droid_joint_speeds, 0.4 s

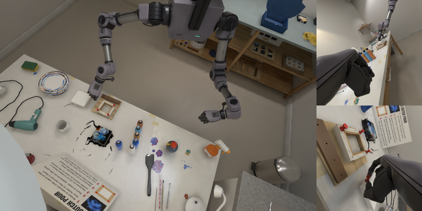R joints -40 61 101 0 -41 46, 323 -619 808, -10 -47 -88, 99 -11 -6, 7, tips 15 30 108, 22 59 110, 5 44 66, -12 42 59, -27 39 54. L joints 25 7 87 69 -98 -70, 520 119 886, 2 -42 -91, -3 91 -42, 0, tips 21 -44 80, 20 -45 124, 5 -44 74, -11 -40 66, -27 -38 60. Torso joints 462. Base. Camera 958 -333 1914, -45 14 -88, 4 99 14

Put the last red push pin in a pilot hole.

[0.65, -0.33, 0.22, 0.93, -0.44, -1.79, 1.00, 0.000, 0.004, -0.002, 0.000, -0.006, -0.002, 0.000, 0.003, -0.005, 0.000, 0.003, -0.005, 0.001, 0.003, -0.003, 0.00, 0.00, 0.00, 0.00, 0.00, 0.00, 1.00, 0.000, 0.000, 0.000, 0.000, 0.000, 0.000, 0.000, 0.000, 0.000, 0.000, 0.000, 0.000, 0.000, 0.000, 0.000, 0.000, 0.000, 0.000, 0.000]
